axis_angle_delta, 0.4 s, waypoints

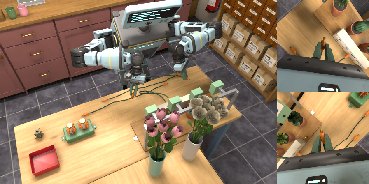R 523 -221 187, 35 -24 -90, -55 -83 1, 14. L 487 141 152, 32 28 -90, 65 -76 -1, 14. Base. Camera 1289 -518 1172, -59 25 -76, 37 93 2

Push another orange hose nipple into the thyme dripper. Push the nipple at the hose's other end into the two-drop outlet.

right position: 6.8 3.2 0.7; rotation: 0.00 -0.01 1.00 25.5; gripper: 0.0
left position: 3.1 -8.2 -7.0; rotation: -0.01 0.00 -1.00 25.6; gripper: 0.0
base: 0.0 0.0 0.0
